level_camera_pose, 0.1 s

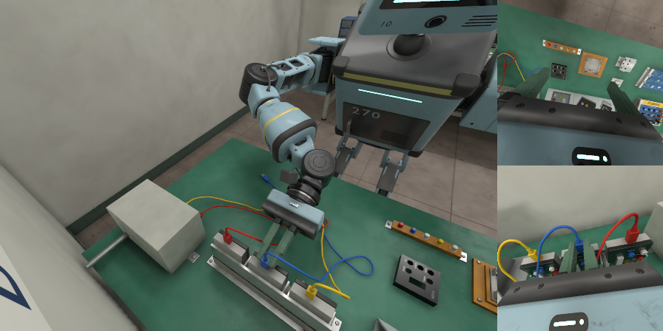R 18 409 206, -55 33 -76, -81 0 59, 14. L 482 250 263, 0 100 0, 81 0 -58, 110. Base. Camera 536, -3 66 75, 100 4 0
R504602301445533424419500559014 L620562316500600500581500442110 B500500500

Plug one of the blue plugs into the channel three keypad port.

R504602301445534424419500559000
